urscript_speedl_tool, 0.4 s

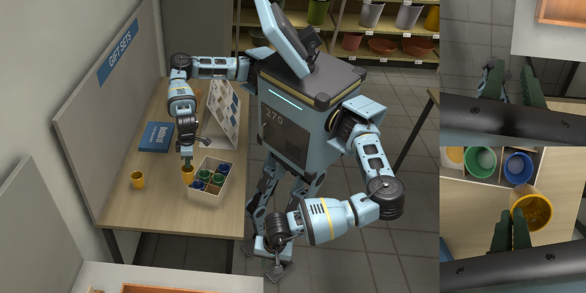R -114 981 970, -1 100 -5, 6 -5 -100, 4. L 179 1004 537, 0 100 0, -98 0 21, 24. Base. Camera 1162, 1 67 74, 100 -2 0

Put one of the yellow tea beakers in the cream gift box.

speedl(in_tool([0.189, 0.068, 0.002, -0.01, 0.04, -0.74]), a=5) # right
rq_move(255) # right
speedl(in_tool([0.000, 0.000, 0.000, 0.00, 0.00, 0.00]), a=5) # left
rq_move(200) # left
set_base([0.000, 0.000, 0.000])
